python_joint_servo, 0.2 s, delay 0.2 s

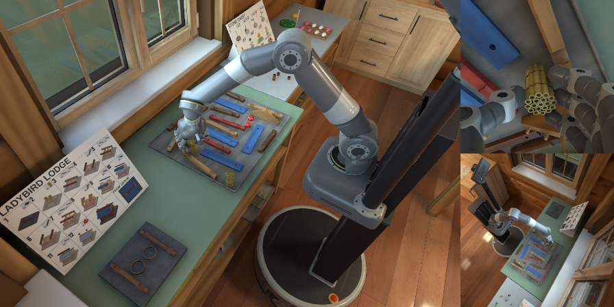R joints -17 40 3 95 -32 46 -32, 664 161 65, 18 -13 -97, 58 82 0, 32, tips 0 -26 175, 30 21 176, 0 30 179, -30 21 176. Torso joints 729. Base. Camera 67 841 1025, 33 -57 -75, -84 -55 4
arm.servo_j([-0.296, 0.705, 0.060, 1.651, -0.560, 0.797, -0.559])
arm.gripper.move(0.032)
arm.move_thumb(0.000, -0.026, 0.175)
arm.move_index(0.030, 0.021, 0.176)
arm.move_middle(0.000, 0.030, 0.179)
arm.move_ring(-0.030, 0.021, 0.176)
torso.move(0.729)
base.move(0.000, 0.000, 0.000)

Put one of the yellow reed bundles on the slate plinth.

arm.servo_j([-0.296, 0.645, 0.082, 1.631, -0.561, 0.899, -0.622])
arm.gripper.move(0.017)
arm.move_thumb(0.000, -0.020, 0.174)
arm.move_middle(0.000, 0.020, 0.177)
